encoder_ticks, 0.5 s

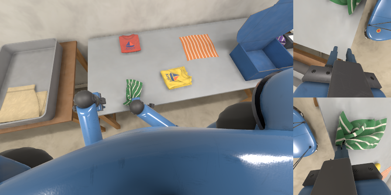R joints -45 -9 112 -17 -86 -46, 381 -5 825, 41 -1 -91, 91 0 41, 3. L joints -4 -12 136 -1 -109 -87, 386 200 928, 27 0 -96, -96 0 -27, 30. Torso joints 692. Base. Camera 88 -12 1594, 39 -8 -92, -20 -98 0
1532,1947,3324,1852,1069,1527,3,2007,1916,3597,2036,809,1063,30,692,0,0,2048

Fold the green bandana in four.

1536,1948,3343,1862,1043,1518,31,2007,1916,3597,2036,809,1063,30,692,0,0,2048
